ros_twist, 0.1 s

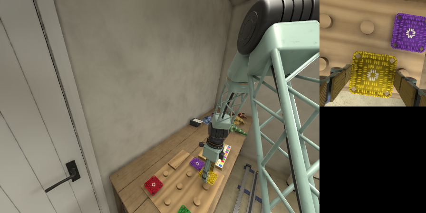R 595 -117 105, 0 0 -100, 70 -71 0, 98. Base. Camera 72 210 776, 94 0 -34, 0 -100 0

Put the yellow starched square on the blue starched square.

twist: {linear: {x: 0.192, y: -0.108, z: 0.049}, angular: {x: 0.00, y: -0.01, z: 0.05}}
gripper: {position: 0.093}
cmd_vel: {linear: {x: 0.000, y: 0.000}, angular: {z: 0.00}}
